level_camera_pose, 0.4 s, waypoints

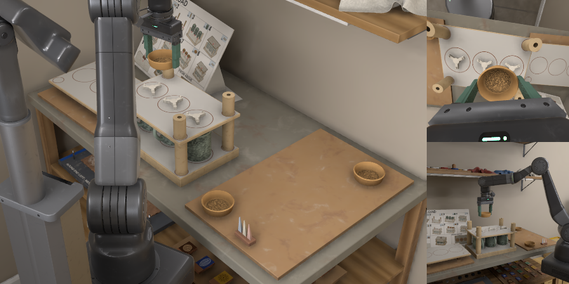R -136 868 1605, 0 100 -1, -81 0 59, 84. Base. Camera 1142, 0 58 81, 100 -1 0
R466717651500600499419500559084 B500500500

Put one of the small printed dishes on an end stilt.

R457731660500600500417500556075
